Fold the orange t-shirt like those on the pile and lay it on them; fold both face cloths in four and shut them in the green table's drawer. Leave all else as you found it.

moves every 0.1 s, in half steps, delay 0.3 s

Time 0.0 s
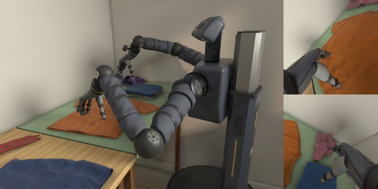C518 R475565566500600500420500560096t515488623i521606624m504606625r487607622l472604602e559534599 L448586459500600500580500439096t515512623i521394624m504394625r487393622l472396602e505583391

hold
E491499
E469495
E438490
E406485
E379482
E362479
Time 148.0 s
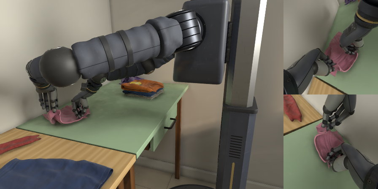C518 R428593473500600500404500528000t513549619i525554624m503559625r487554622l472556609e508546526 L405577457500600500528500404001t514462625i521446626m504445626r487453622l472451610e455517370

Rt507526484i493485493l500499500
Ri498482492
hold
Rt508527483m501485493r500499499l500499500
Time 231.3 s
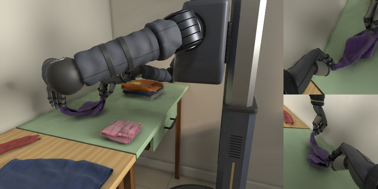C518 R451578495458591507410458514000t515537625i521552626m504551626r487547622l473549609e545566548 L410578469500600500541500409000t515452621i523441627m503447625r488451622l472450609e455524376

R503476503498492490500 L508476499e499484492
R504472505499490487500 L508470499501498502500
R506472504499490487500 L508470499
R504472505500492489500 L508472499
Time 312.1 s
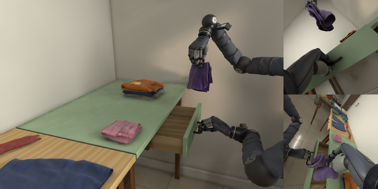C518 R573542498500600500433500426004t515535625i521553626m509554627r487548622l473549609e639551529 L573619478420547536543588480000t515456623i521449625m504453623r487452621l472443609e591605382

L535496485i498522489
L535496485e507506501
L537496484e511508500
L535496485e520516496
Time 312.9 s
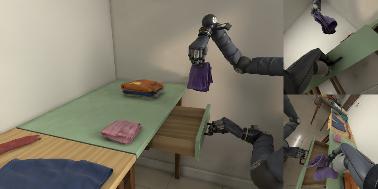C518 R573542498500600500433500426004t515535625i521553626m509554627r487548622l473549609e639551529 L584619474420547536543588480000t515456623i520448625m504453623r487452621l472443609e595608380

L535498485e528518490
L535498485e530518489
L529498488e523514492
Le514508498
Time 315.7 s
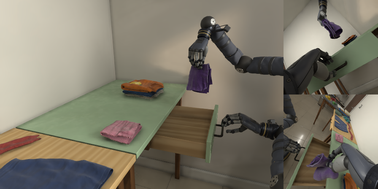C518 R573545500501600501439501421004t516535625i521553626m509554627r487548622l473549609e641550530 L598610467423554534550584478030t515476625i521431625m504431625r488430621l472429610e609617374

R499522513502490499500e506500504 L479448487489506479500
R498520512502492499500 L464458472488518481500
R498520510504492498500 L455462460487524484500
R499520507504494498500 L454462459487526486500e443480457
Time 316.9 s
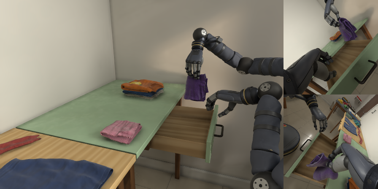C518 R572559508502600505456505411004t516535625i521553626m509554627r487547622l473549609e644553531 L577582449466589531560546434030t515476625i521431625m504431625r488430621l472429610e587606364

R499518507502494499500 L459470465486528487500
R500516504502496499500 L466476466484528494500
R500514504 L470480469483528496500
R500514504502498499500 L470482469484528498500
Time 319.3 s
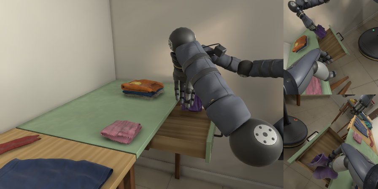C518 R571577514504599510470511405004t517535625i521553626m509554627r487547622l473549609e644557531 L540559412495599484467483407030t515476625i521431625m504431625r488430621l472429610e558554341

hold
hold
hold
hold
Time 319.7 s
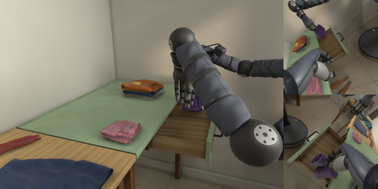C518 R571577514504599510470511405004t517535625i521553626m509554627r487547622l473549609e644557531 L540559412495599484467483407030t515476625i521431625m504431625r488430621l472429610e558554341

hold
R498510494
R495522487
R493528483
R493526483
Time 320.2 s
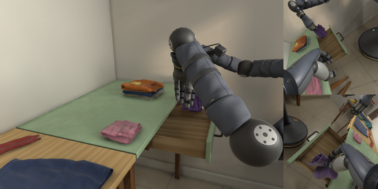C518 R571577514504599510470511405004t517535625i521553626m509554627r487547622l473549609e644557531 L540559412495599484467483407030t515476625i521431625m504431625r488430621l472429610e558554341

R493524483501502502500
R496526484
R497530493500502500500
R499534498
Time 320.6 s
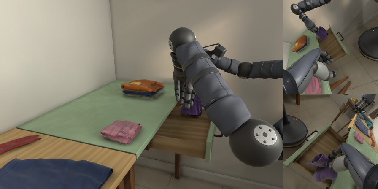C518 R569582511504599510470511405004t517535625i521553626m509554627r487547622l473549609e644559530 L540559412495599484467483407030t515476625i521431625m504431625r488430621l472429610e558554341

R500536500
R500534500500502500500
R502534499
R500532500
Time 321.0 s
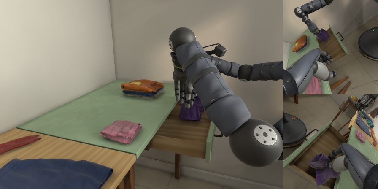C518 R568589509504599510468511406004t517535625i521553626m509554627r487547622l473549609e645563529 L540559412495599484467483407030t515476625i521431625m504431625r488430621l472429610e558554341

R500520500
hold
hold
hold
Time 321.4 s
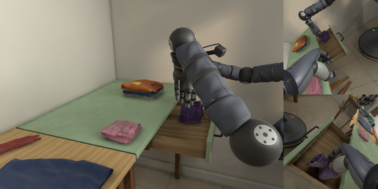C518 R569597509504599510468511406004t517535625i521553626m509554627r487547622l473549609e646566529 L540559412495599484467483407030t515476625i521431625m504431625r488430621l472429610e558554341

hold
R500498500502502499500
R500490500510502498500
R500480500519500494500
R501476497523500492500
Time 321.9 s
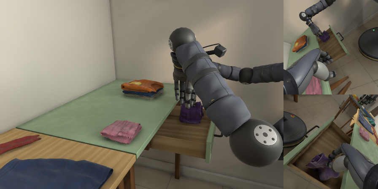C518 R568597509504599510468511406004t517535625i521553626m509554627r487547622l473549609e646567529 L540559412495599484467483407030t515476625i521431625m504431625r488430621l472429610e558554341

R501476497523500492500
R500476500524498490500
R499478498522500491500
R496492491519500494500
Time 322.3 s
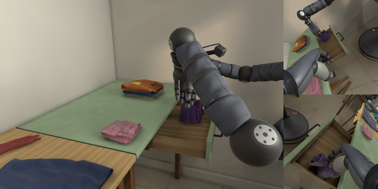C518 R569594510507597522467523408004t517535625i521553626m509553627r487547622l473549609e644564529 L540559412495599484467483407030t515476625i521431625m504431625r488430621l472429610e558554341

R494504485517500495500
R493510483517500495500
R492512482516500496500
R491516480511500495500e482496488
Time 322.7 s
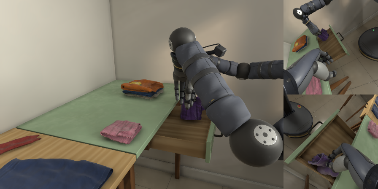C518 R569590510513592537470539413003t517535625i521553626m509553627r487547622l473549609e640559527 L540559412495599484467483407030t515476625i521431625m504431625r488430621l472429610e558554341

R491520478509500496500
R490520476509500496500
R491518478507500497500
R495510487506500500500
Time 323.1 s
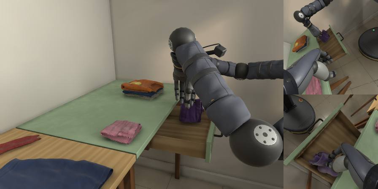C518 R567593506516587547471550418003t517535625i521553626m509553627r487547622l473549609e635559524 L540559412495599484467483407030t515476625i521431625m504431625r488430621l472429610e558554341

hold
hold
hold
R503476507496498502500
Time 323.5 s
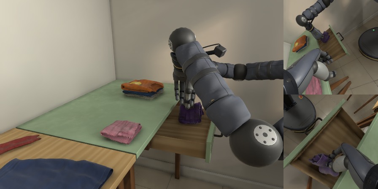C518 R565596502518584552472555421003t517535625i521553626m509553627r487547622l473549609e632560522 L540559412495599484467483407030t515476625i521431625m504431625r488430621l472429610e558554341

R508454514494496500500
R509444516494496500500e508464514
R510448518494496502500e511460517
R511454526e516466517
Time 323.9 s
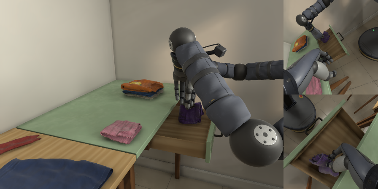C518 R565594503517584551472554421003t517535625i521553626m509553627r487547622l473549609e632559522 L540559412495599484467483407030t515476625i521431625m504431625r488430621l472429610e558554341

R516464532e519464518
R516468537499500498500e520462517
R516468537
R517466534
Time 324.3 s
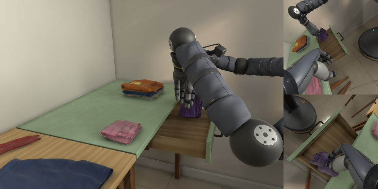C518 R567583507515586548474550418003t517535625i521553626m509553627r487547622l473549609e635551526 L540559411495599484467483407030t515476625i521431625m504431625r488430621l472429610e558554341

R517468536e521478513
R516482539e524474516
R517496541e526486515
R518502538e521498513
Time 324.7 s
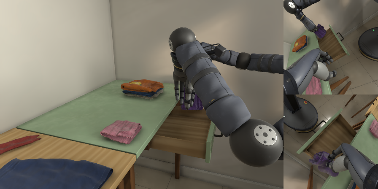C518 R571576515515587548474550417003t517535625i521553626m509553627r487547622l473549609e639545529 L540559412495599484467483407030t515476625i521431625m504431625r488430621l472429610e558554341

R518504538e521502513
R517502541e521500509
R516504539
R511516521
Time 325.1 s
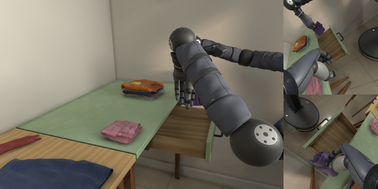C518 R575574523515587548474550417003t517535625i521553626m509553627r487547622l473549609e644542532 L540559412495599484467483407030t515476625i521431625m504431625r488430621l472429610e558554341

R504530505
R499536498
R497534493
R490528476
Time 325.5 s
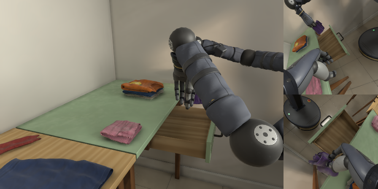C518 R578576531515587548474550417003t517535625i521553626m509553627r487547622l473549609e648543534 L540559412495599484467483407030t515476625i521431625m504431625r488430621l472429610e558554341

R483520459
R478518453
R478518453
R483516459503500501500
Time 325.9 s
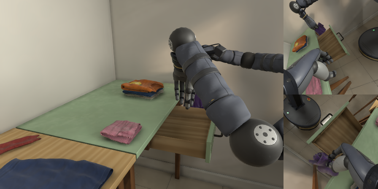C518 R577583528515586548474550417003t517535625i521553626m509553627r487547622l473549609e648546534 L540559412495599484467483407030t515476625i521431625m504431625r488430621l472429610e558554341

R485516465504498500500
R486518467504498498500
R486520467504500498500e480498489
R486518467504500498500e482502488
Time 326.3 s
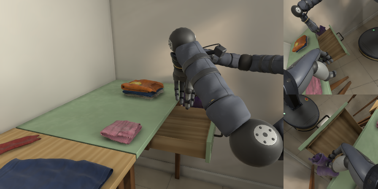C518 R573587519515586549474551418003t517535625i521553626m509553627r487547622l473549609e643548531 L540559412495599484467483407030t515476625i521431625m504431625r488430621l472429610e558554341

R488514471504500500500e482504488
R492510482
hold
R500500500
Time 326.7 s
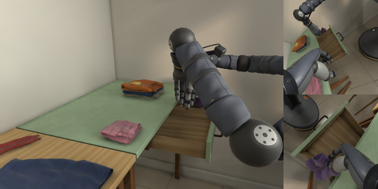C518 R569591511516584551475554419003t517535625i521553626m509553627r487547622l473549609e639549528 L540559412495599484467483407030t515476625i521431625m504431625r488430621l472429610e558554341

hold
hold
R496510491504502498500
R492520482
R491524478504500498500
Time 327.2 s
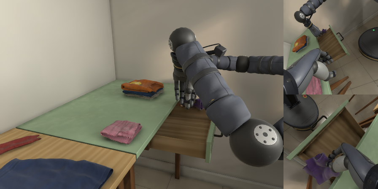C518 R568592509516584552475554420003t517535625i521553626m509553627r487547622l473549609e637550527 L540559412495599484467483407030t515476625i521431625m504431625r488430621l472429610e558554341

R491524478506502498500
R491524478506502498500
R491524478504500498500
R491524480504500500500
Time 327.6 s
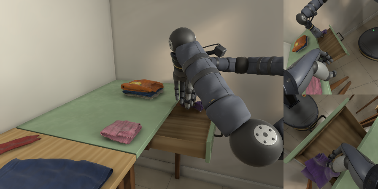C518 R567596506517583554475556421003t517535625i521553626m509553627r487547622l473549609e635551526 L540559412495599484467483407030t515476625i521431625m504431625r488430621l472429610e558554341

R491524480504502500500
R491524480504502498500
R491524480506502498500
R491524480
